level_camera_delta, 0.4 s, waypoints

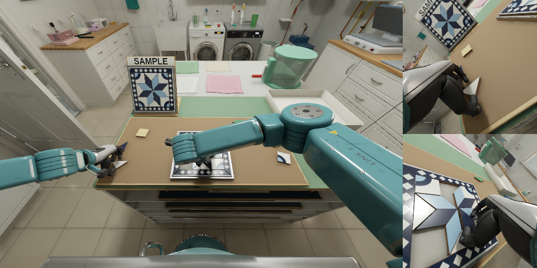R 21 480 283, -2 100 1, 72 0 69, 17, tips 17 26 107, 17 70 108, 6 45 63. L -338 490 266, 0 100 0, 0 0 -100, 23, tips 16 -20 106, 17 -73 107, 6 -44 74. Base. Head 0 49. Camera 511, 0 75 66, 100 0 0

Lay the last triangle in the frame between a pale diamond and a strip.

R500505500500500500485t501512496i501489496m500500500 L500506500500500500499t500500500i500501500m500500500 B500500500 E499500
